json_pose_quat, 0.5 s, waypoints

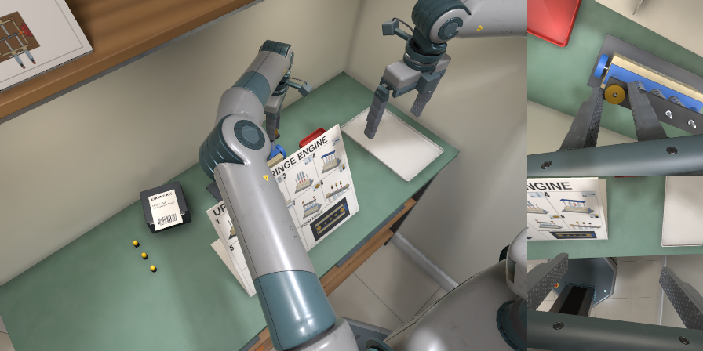R 482 -203 366, 0 0 -100, 0 -100 0, 128. L 735 -35 175, 0 0 -100, -68 73 0, 35. Base. Camera 138 333 977, 49 -27 -83, -49 -87 0
{"right": {"position": [0.482, -0.203, 0.366], "rotation": [0.001, -1.000, 0.000, 0.001], "gripper": 0.128}, "left": {"position": [0.735, -0.035, 0.175], "rotation": [0.002, -0.366, 0.931, 0.001], "gripper": 0.035}, "base": [0.000, 0.000, 0.000]}

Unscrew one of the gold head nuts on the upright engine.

{"right": {"rotation": [0.000, -1.000, 0.000, 0.001]}, "left": {"position": [0.736, -0.035, 0.175], "rotation": [0.001, 0.229, 0.973, 0.002]}}
